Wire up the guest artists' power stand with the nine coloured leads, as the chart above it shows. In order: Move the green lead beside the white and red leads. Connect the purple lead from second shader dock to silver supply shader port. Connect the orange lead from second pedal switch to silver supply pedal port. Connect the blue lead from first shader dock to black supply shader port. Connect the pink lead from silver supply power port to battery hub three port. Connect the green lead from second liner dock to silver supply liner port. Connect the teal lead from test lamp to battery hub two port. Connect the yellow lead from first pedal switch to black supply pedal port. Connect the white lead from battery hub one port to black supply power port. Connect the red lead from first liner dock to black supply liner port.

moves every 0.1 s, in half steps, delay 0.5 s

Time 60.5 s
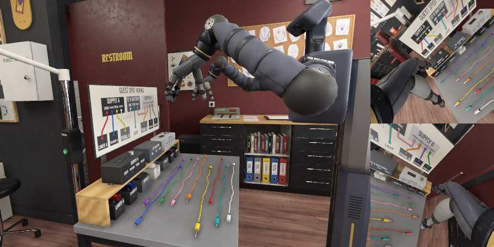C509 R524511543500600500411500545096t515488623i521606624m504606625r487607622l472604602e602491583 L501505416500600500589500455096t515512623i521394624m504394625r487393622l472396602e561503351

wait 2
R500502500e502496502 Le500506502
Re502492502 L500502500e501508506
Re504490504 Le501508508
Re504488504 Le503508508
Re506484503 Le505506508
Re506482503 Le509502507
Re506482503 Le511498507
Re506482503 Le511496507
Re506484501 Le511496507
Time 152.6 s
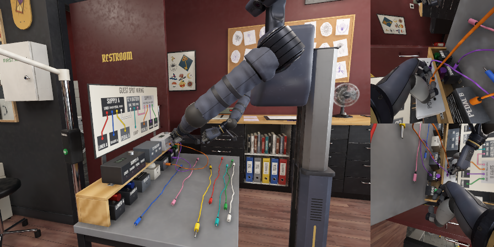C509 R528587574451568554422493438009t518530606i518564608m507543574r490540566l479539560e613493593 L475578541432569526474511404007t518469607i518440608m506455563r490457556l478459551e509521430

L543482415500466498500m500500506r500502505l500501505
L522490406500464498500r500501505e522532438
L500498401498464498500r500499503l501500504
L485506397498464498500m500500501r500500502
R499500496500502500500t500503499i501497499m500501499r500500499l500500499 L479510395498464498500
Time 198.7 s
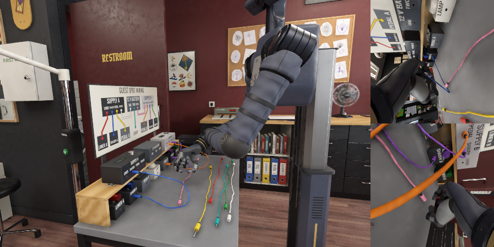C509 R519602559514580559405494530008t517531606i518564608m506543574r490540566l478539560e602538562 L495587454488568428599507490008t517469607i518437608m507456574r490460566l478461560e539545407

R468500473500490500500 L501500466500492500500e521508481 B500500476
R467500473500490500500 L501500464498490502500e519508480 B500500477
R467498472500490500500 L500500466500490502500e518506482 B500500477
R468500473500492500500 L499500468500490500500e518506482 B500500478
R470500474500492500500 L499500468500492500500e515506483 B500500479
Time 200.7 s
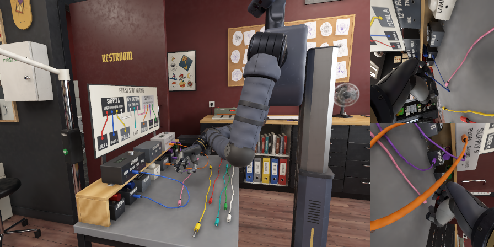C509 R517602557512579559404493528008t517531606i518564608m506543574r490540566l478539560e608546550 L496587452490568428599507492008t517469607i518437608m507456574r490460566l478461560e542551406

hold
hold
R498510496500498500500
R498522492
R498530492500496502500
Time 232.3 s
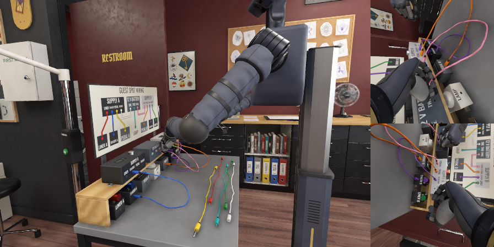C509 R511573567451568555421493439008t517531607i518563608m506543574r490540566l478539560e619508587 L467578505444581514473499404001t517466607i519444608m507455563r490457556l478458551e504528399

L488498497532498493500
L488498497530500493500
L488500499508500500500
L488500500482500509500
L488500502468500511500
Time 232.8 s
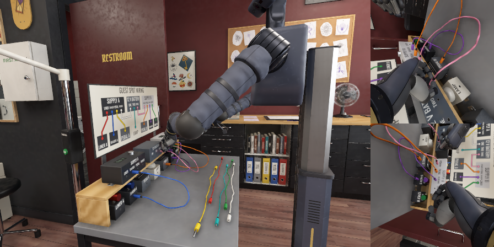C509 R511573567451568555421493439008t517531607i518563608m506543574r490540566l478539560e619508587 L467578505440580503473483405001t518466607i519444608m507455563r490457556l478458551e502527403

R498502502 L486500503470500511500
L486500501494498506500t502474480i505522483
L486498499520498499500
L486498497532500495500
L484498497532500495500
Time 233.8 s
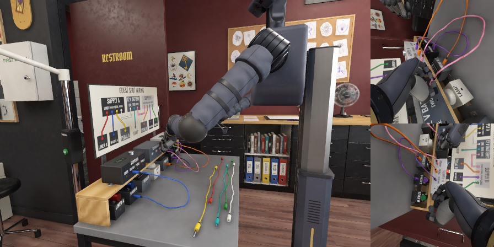C509 R511573567451568555421493439008t517531607i518563608m506543574r490540566l478539560e619508587 L467578505440579513473496404002t518466608i519444608m507455563r490457556l478458551e505529399

L488498499492498504500
hold
hold
R506504496500504500500 L492498498t500479486i504517489
R516510491498510500500 L496498498t499492496i501507497
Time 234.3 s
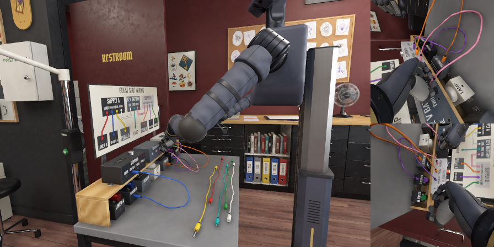C509 R511573567451568555421493439008t517531607i518563608m506543574r490540566l478539560e619508587 L466578505434575501474478406001t519466608i519444608m507455563r490457556l478458551e503528405

R525514487498516500500 L498500500500500500500t500501500i500499500
R533516485498520498500e514516489 L500500500t501503500i500498500
R537518484498520498500e514516489 L504496500t501504500i500496500e494496498
R539520484498522500500e515518487 L508490500t500501500i500499500
R539520484498522500500 L518480493500496500500t500503500i499495500m500501503r500501502l500501501
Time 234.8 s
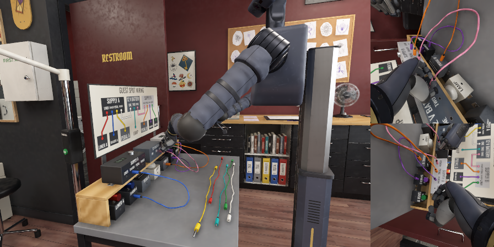C509 R513574567453568556419492442008t517531607i518563608m506543574r490540566l478539560e620509586 L466578505433574500475477406001t518466608i519444608m507455563r490457556l478458551e503528406

R539520482498522500500 L527474483502488502500t499501499m500501507r500503504l500501503
R539520482498522500500 L541476466504478504500t499500499m500502507r500502506l501502506
R541520482500522500500 L548480452504470504500m500500506r500501504l500500504
R539518482500522498500 L552484444506466504500m500500505l500500502
R539518484498522498500 L552492440506464504500r500500502l500500502
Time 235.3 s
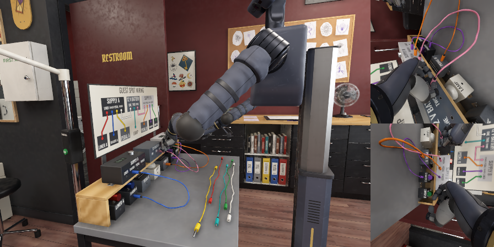C509 R522578563463570562410492456008t517531607i518563608m506543574r490540566l478539560e624514583 L467577505433574500475477406006t519469607i519441608m507455563r490457556l478459551e502528405

R537520484498522500500 L550506440506462506500
R539520484498520500500 L548520440504462506500r500500502
R539518484498522500500 L548528440504462504500r500500502l500500502
R539514484498522498500 L548528440506464504500r500500502
R539514482498522498500 L548528440506464506500l501500501
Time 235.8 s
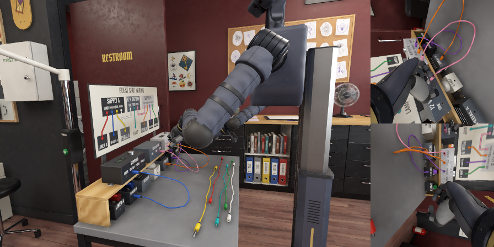C509 R533583559477571567403492475008t517531607i518563608m506543574r490540566l478539560e628520577 L479571494433573487498481402008t518470607i518437608m507457573r490460562l478460556e512535396

R541512482498522500500 L547530438504464506500e555518476
R543510482498522500500e511516480 L548530440504464504500e553516478
R541510482498522500500 L546528440504462504500e553514480
R539510482498522498500 L546528440506462506500l500501500
R541512482498520498500 L548526440506464506500
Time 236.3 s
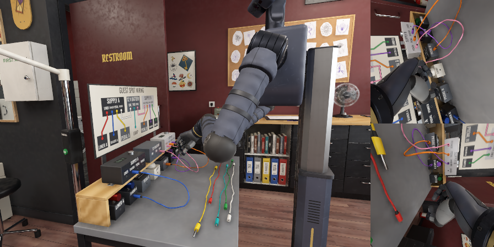C509 R544588555490573568400492495008t517531607i518563608m506543574r490540566l478539560e632526571 L491576477437572469532488406008t518470606i518437608m507457574r490460566l478460559e528543388

R541510482498520500500 L549524438504464504500
R541510482498522500500 L549520438504464504500
R539512482498522498500 L552518440504464504500
R537514484498520498500 L552516440506462506500e547500484
R528522489500514498500 L552516440506462506500e553498484
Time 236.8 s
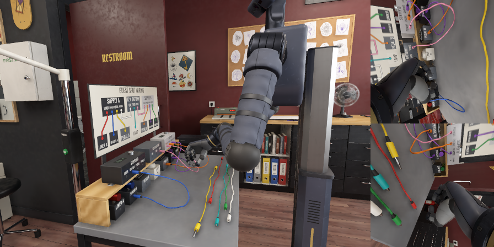C509 R556591550504574567401492515008t517531607i518563608m506543574r490540566l478539560e636530565 L504584460448572454562495422008t518470606i518437608m507457574r490460566l479461559e542546382

R516530491500510500500 L552516440504464504500e577496483
R506530494 L552516440504464504500e597492484
R502526496 L552518440506464504500e601486486
R500520498 L544524442504470504500e583482485
R500512500 L534530447502478504500e553482484
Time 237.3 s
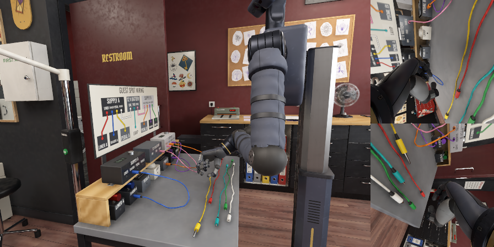C509 R567595546517575564406493533008t517531607i518563608m506543574r490540566l478539560e639534558 L518589443463573443585502447008t518470606i518437608m507457574r490460566l479461559e557546376

R498506500 L518536459500488502500
L505538472500494500500
L497528484
L498514492
hold
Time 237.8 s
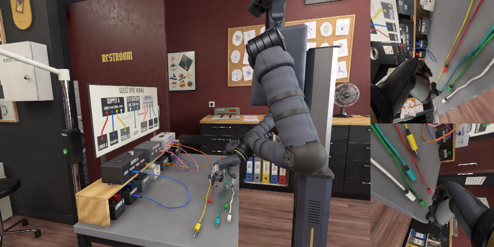C509 R568601545519575563407493536008t517531607i518563608m506543574r490540566l478539560e639536555 L532595427479575437597506475008t518470606i518437608m507457574r490460566l479461559e578542372

hold
L500500500
hold
hold
R498500500 B500500499
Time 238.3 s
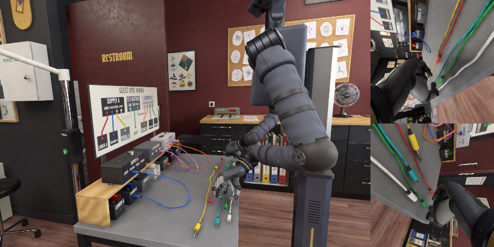C509 R568602545519575563407493536008t517531607i518563608m506543574r490540566l478539560e639536555 L533602421481575437598507479008t518470606i518437608m507457574r490460566l479461559e579541370

L502500498 B500500496
R494500498500498500500 L502500496500498500500 B500500491
R492500496 L504500494 B500500486
R490500495500496500500 L504500492500496500500 B500500483
R488500495500496500500 L505500490500496500500 B500500481
R483500493500494500500 L507500487500494500500 B500500479
R479500492500494500500 L507500483500494500500 B500500479
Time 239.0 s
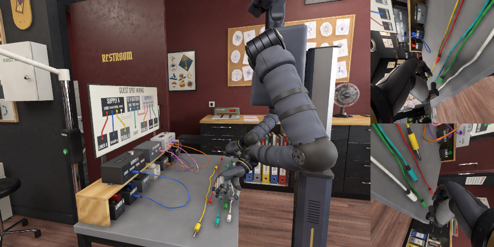C509 R568602545519575563407493537008t517531607i518563608m506543574r490540566l478539560e639536554 L533602422481575437597507478008t518470606i518437608m507457574r490460566l479461559e578541370

R479498492500492500500 L506500483500492500500 B500500480
R479498493500492500500 L508500483500492500500 B500500483
R479500491500492500500 L508500485500494500500 B500500486
R481500493500494500500 L508500485500494500500 B500500490
R483500495500496500500 L506500487500494500500 B500500494
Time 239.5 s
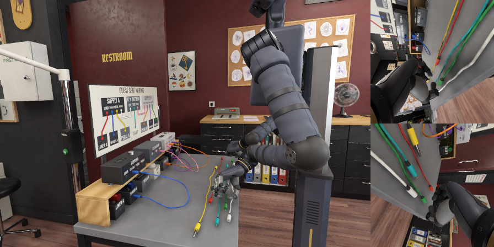C509 R571602546521575563408493539008t517531607i518563608m506543574r490540566l478539560e644538551 L532602423479575437597507476008t518470606i518437608m507457574r490460566l479461559e573540371

R487500494500496500500 L504500489500496500500
R489500496500496500500 L505500493500496500500
R493500497 L503500495
R496500499e493500507 L502500498
R498500498500498500500 L500498498
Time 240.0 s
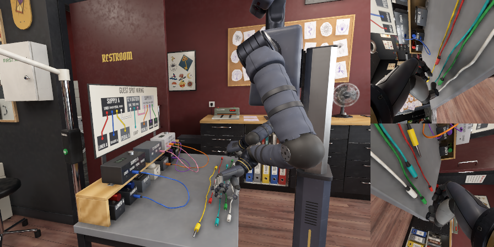C509 R570602545520575563408493538008t517531607i518563608m506543574r490540566l478539560e646539548 L532602422480575437597507477008t518470606i518437608m507457574r490460566l479461559e571539371

hold
R500500500 L500500500
hold
hold
hold
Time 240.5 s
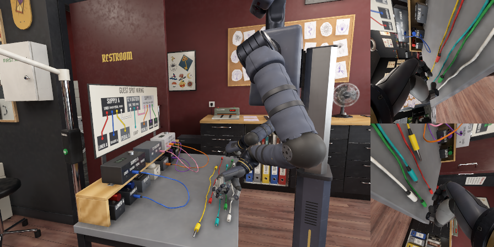C509 R568602544519575563407493536008t517531607i518563608m506543574r490540566l478539560e644539549 L533601421481575437598507479008t518470606i518437608m507457574r490460566l479461559e572538370

R502510500 L501510504
R504522501500498500500 L501522506500502500500
R504530501 L501530506
R502532502 L501532504
R500526500 L500526502
R498518498 L500518502
L500512500
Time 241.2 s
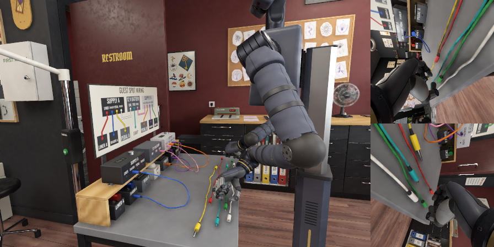C509 R568604545518575564407493535008t517531607i518563608m506543574r490540566l478539560e644540549 L533604422481575437597507478008t518470606i518437608m507457574r490460566l479461559e572539371

R500506500t502500500
Rt502505501i501495500 Lt503497502i501505500
hold
Ri501494500 Lt503501502i501505500
Lt503498500i500503499
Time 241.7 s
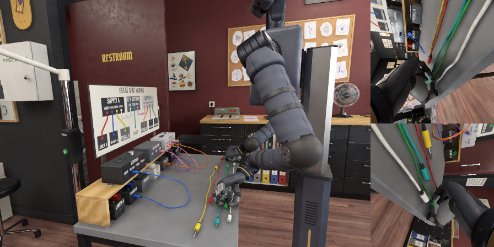C509 R568609545518575564406493535007t516531606i518563608m506543574r490540566l478539560e643541547 L534609422480575437597507478006t515468605i518437608m507457574r490460566l479461559e572540374

R502506500t501501500 Lt504490496i502509494m500500498r500500498l500499498
Rt502501498i501495497 Lt505481491i503517489m500500497r500500497l501500497
Rt503510493i503487492m500500497r500500497l501500498 Lt506479489i504518488m500500497r500500497l501500497
Rt504517488i504481487 Lm500500497r500500497l501500498
Rt503518489m500500497r500500497l501500497 Lm500500497r500500497l500500498
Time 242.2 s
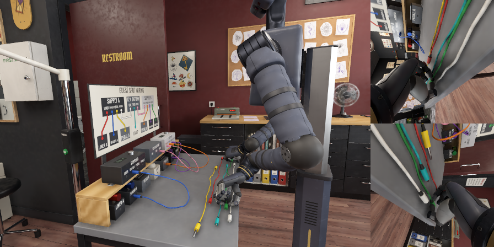C509 R568609545517575564406492535001t516535607i518560608m506543574r490540566l478539560e643541547 L534609423481575437597507478004t514468605i518441608m507457574r490460566l479461559e572540374

Ri502481489m500500497r500500497 Lt506481490i504518489m500500497r500500497l500500498
Rm500500497r500500497l500500498 Li503517489m500500497r500500497l500500498
Rt503517490i503482489m500500497r500500497l500500498 Lt505483491i503516490m500500497r500499497l500499498
Rt503516491i503483490m500500497r500500497l500500498 Lt505484492i503515491m500500497l500499498
Rt503514491i503484490m500500497l500501498 Lt505485493i502514492
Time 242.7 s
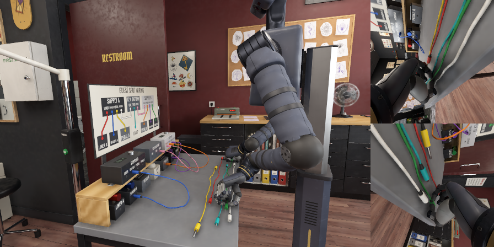C509 R568609545517575564407492535000t517536605i519559607m507543571r490540563l479539557e643541547 L534609423480575437597507478000t514465605i519443607m507457569r490460561l479461555e572540374

Rt503513492i502485491m500500497r500501497l500501498 Lt505486493i502513492m500499498r499499499l500499499
R502504500i502486492m500500497l500501498 L497504496t505487494i502512493r499499499l500499499
R504496497t503512493m500501498l500501498 L498498498m500499499
R501486496500498498500r500501499 L499488504500502500500m500499499r500499499l500499499
R494474499500492500500t502510494i502489494m500501499l500501499 L499474516498508500500t504488494i501511493
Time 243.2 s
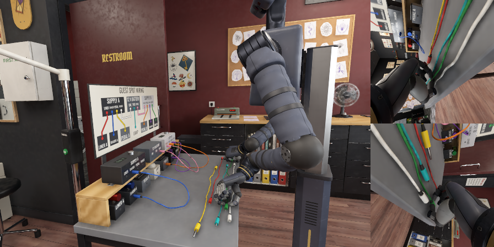C509 R568609545517575564407492535000t517536606i519558608m507543566r490540559l479540554e643541547 L534609423480575437597507478000t514465606i519443608m507457564r491459558l479460552e572540374

R484470503502484500500t500506497i501494497m500501499r500501499 L500466533496514501500i501511494r500498499
R473472509502474500500t500505498i501495498r499501499 L493466554494524499500t502489494i500510494
R464474514502466500500r499502499 L487468567494530499500t502490495
R458476515504462499500e490470550 L484468572494532499500i499509495e473518523
R458478515504462499500t501505497r500501500 L484468572494532499500t502490495
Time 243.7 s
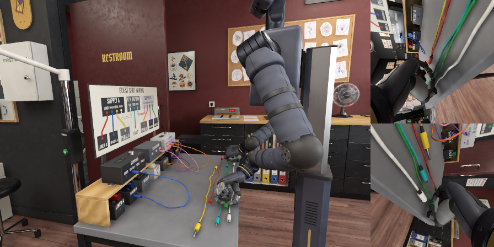C509 R568606544516575564406493532001t518535606i519558608m507544563r490541556l478542551e644540549 L534606424479575438597507476001t517465606i520443608m507455563r490458556l478458551e572540373

R458476517502462500500 L486470571494534499500t501491495
R460476517502462500500 L486470571494534499500i501508495
R460476517502462502500t501507496i501494496 L486468571496534499500
R458478517502462502500t501508496i501493496 L486468569496532499500t501492496i501508496
R458478517502462500500t501509495i501492495 L486470569494532499500
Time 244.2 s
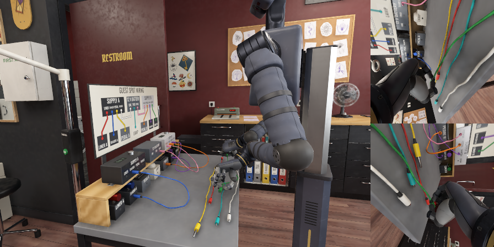C509 R558599548497573568400493503002t517535606i519557608m507545562r490543556l478542551e643533559 L530597441464572441587504451001t517465607i519443608m507455562r490457556l478458551e567544379

R458480517502462500500t501510494i501490494 L484470572494534499500
R457484522502462500500t501511494 L484470572494534499500t500492496e463514533
R457488524502464500500 L484470570494534499500i501507496e461512533
R458490526504464499500 L484470570496532499500e464510537
R456490526504462499500 L486472571495532497500
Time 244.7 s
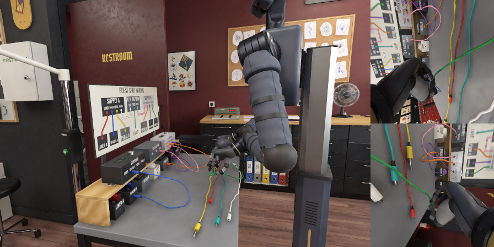C509 R546593552473571565405494468002t518535606i519557608m507545562r490543556l478542551e641524571 L526589460447569450569500427001t517465607i519443608m507455562r490457556l478458551e561548386

R456490528502462500500 L486472571493534497500
R456490528502462500500 L486474571494534499500
R456492528502462500500 L484474572496532499500t500493496
R456494526502462500500 L484474572496532499500
R455500522502462500500 L484472572494534499500
